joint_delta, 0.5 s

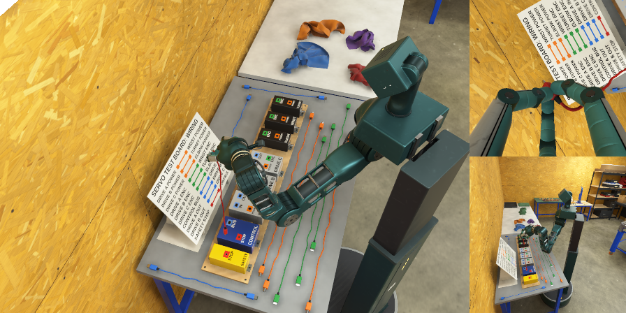R joints -77 57 105 -99 -102 -130, 392 362 488, 76 1 -66, -49 68 -55, 2, tips 0 -1 146, 12 7 152, -12 7 152. Torso joints 706. Base. Camera -333 847 1556, 50 -38 -78, -65 -76 -5

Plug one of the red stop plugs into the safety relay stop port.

R499500500500500500504t500506496i476486483m524486484
